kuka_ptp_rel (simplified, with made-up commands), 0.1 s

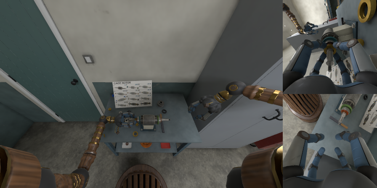R joints 88 99 -108 120 114 -59 35, 494 -400 287, 0 43 -90, 96 -24 -11, 58, tips 0 -39 179, 38 0 179, 0 39 179, -39 0 179. L joints 87 14 -91 85 105 -88 -66, 537 57 116, 0 -100 0, -49 0 -87, 36, tips 0 28 177, 27 -1 177, 0 -28 177, -28 0 177. Torso joints 469. Base. Head 0 46. Camera 115 -3 895, 69 0 -72, 0 -100 0

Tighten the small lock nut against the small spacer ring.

R: GRIP(57.6)
L: PTP_REL {A1 -0.99, A2 -1.78, A3 3.14, A4 0.06, A5 -2.16, A6 -1.91, A7 -9.35}
L: GRIP(21.2)
L: SET_thumb({thumb_x 0.0, thumb_y 1.1, thumb_z 0.8})
L: SET_index({index_x 1.7, index_y -0.2, index_z 0.9})
L: SET_ring({ring_x -1.6, ring_y 0.6, ring_z 0.8})
